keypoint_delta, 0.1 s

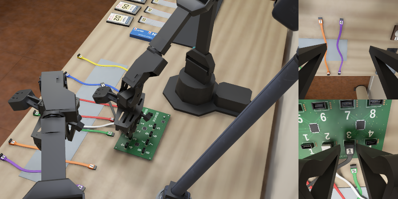R 4 934 817, -1 100 0, -32 0 -95, 24. L -159 775 621, 1 100 -5, -34 -4 -94, 66. Camera 966, 5 70 72, 100 -7 0

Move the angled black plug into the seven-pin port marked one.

R499502499499499499499499499 L500500500
